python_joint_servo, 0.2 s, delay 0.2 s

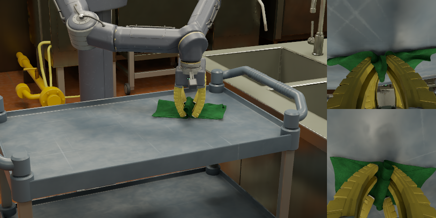R joints 60 30 -61 65 97 -110 -60, 709 -299 841, 0 0 -100, -83 -55 0, 16. L joints 78 -6 -108 62 -116 44 -172, 671 -239 851, 29 -46 -84, 85 53 0, 17. Camera 1636 -1638 1466, -57 74 -35, 79 61 1
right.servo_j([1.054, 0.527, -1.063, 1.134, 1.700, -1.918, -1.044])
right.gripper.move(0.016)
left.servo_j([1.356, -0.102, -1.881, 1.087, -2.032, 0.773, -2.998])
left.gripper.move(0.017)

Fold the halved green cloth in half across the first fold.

right.servo_j([1.047, 0.525, -1.063, 1.126, 1.689, -1.906, -1.053])
right.gripper.move(0.004)
left.servo_j([1.349, -0.105, -1.883, 1.076, -2.030, 0.768, -3.004])
left.gripper.move(0.006)
